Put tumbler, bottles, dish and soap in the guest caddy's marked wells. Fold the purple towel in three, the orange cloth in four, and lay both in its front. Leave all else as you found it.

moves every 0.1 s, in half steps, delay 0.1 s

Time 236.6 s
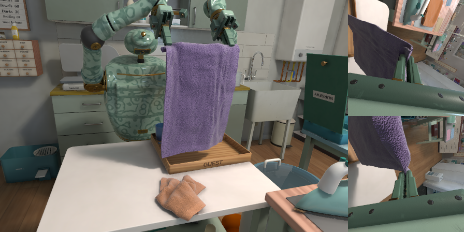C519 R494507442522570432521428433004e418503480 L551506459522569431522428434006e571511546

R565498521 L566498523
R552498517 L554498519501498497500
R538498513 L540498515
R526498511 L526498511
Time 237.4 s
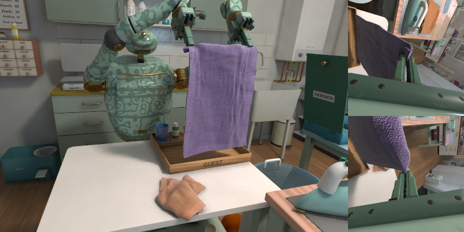C519 R513507448522570432521428434004e438504491 L570507466523570432522428434006e578517552

hold
hold
R497498499
hold
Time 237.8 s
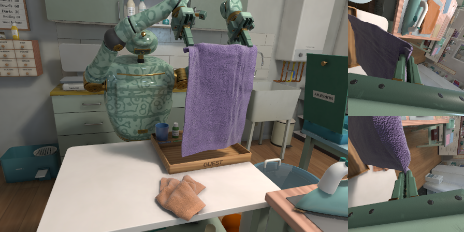C519 R513507448522570432521428434004e437504491 L570507466523570432522428434006e578517552

hold
hold
hold
hold
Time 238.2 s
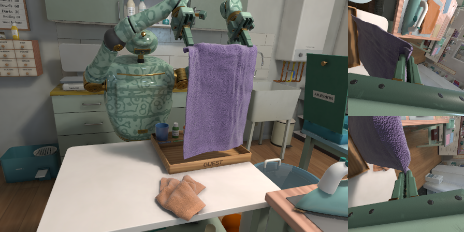C519 R513507447522570432521428434004e437504491 L570507466523570432522428434006e578517552

hold
hold
hold
hold
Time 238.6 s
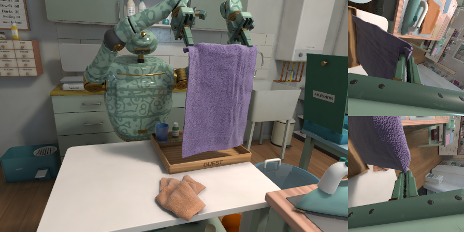C519 R513507447522570432521428434004e437504491 L570507466523570432522428434006e578517552

hold
hold
hold
hold
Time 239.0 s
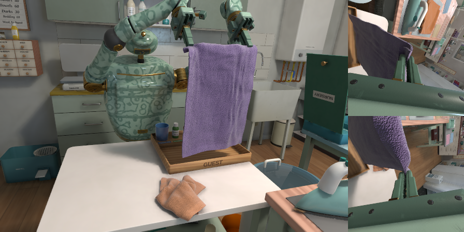C519 R513507447522570432521428434004e437504491 L570507466523570432522428434006e578517552

hold
hold
hold
hold
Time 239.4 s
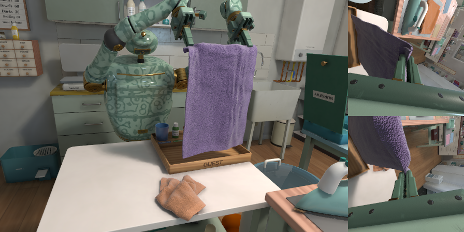C519 R513507447522570432521428434004e437504491 L570507466523570432522428434006e578517552

hold
hold
hold
hold
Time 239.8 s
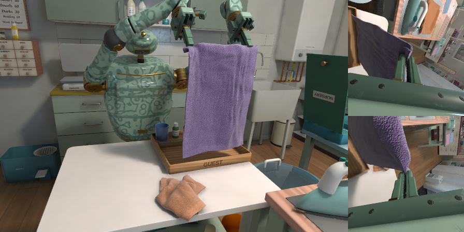C519 R513507447522570432521428434004e437504491 L570507466523570432522428434006e578517552

hold
hold
hold
hold
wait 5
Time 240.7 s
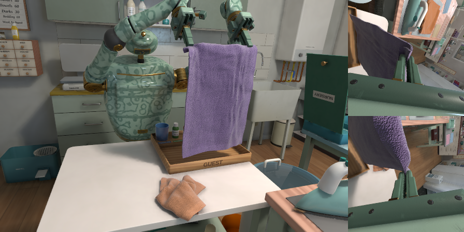C519 R513507447522570432521428434004e437504491 L570507466523570432522428434006e578517552

hold
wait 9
R499514503503500501500 L499514503503500501500
R499532503508500504500 L499534503508500504500
R498556501514500504500 L501556502514500504500e508512506
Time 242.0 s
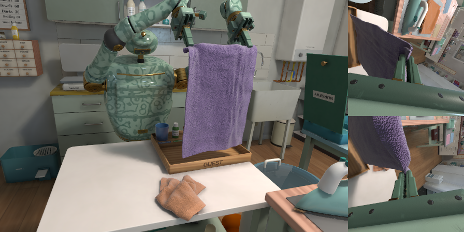C519 R513508448522570432521429433004e437504490 L570508466522570432522429433006e578518552

R496570508518500505500 L498570507518500505500e511516509
R487568533516500505500e485522465 L487568533516500505500e516518524
R478556564514500506500 L478556564514500506500
R472540584512500505500 L474540584511500503500
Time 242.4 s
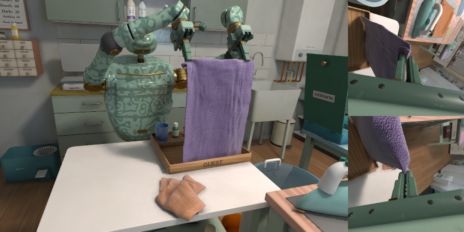C519 R512521450520578440524437426004e435508484 L569521468520578441524437426006e580521555

R470532591509500503500 L471532589509500503500
R471544582512500505500 L472542584512500505500
R475562573517502507500 L475560575516500505500
R479576559521502508500 L481576560521500506500
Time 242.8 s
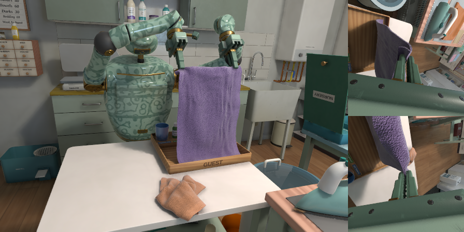C519 R507529465518581445525442423004e430508480 L564529483518582445526442423006e584525566

R482582550523500507500e506548467 L484582549523500507500
R486580542521500506500 L484580543521500508500
R489570537519500507500 L487570538519500507500
R491552530514500506500 L491552530514502504500
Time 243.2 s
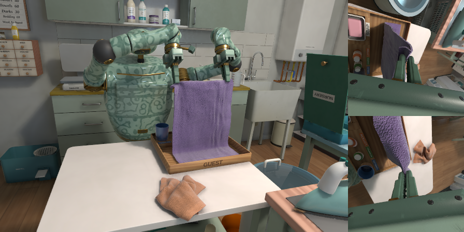C519 R503547478514590459527456414004e431517474 L560547496514590458528456415006e587532573

R493536519509500503500 L495536518511502503500
R500520494507500502500 L501520496507500502500
R509510470 L509510470504500501500
R517516447504500501500 L517516447504500501500
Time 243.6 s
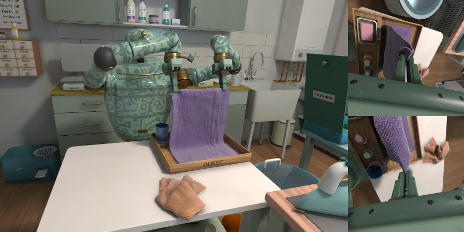C519 R501556482511593465529463411004e432522472 L559556500511593465529464411006e588535574

R520528431507500502500 L523528432507500502500
R523544426511500503500 L523546428511500503500
R522560430514500504500e512552486 L522562430514500504500
R519574440516500505500e515558487 L521574439516500505500
